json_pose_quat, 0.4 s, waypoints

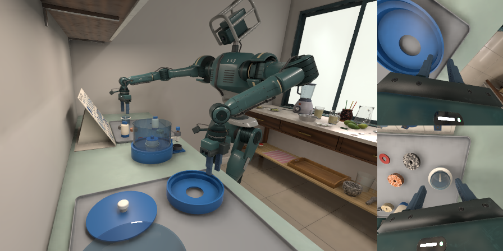R 488 -560 107, 0 0 -100, 8 -100 0, 72. L 478 340 73, 0 0 -100, -100 -8 0, 36. Base. Camera 920 743 407, -59 -75 -28, -79 60 6
{"right": {"position": [0.488, -0.560, 0.107], "rotation": [0.002, -0.999, -0.042, -0.001], "gripper": 0.072}, "left": {"position": [0.478, 0.340, 0.073], "rotation": [0.002, -0.735, 0.678, 0.000], "gripper": 0.036}, "base": [0.000, 0.000, 0.000]}

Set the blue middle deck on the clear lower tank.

{"left": {"position": [0.477, 0.340, 0.031], "rotation": [-0.002, -0.735, 0.678, -0.003]}}
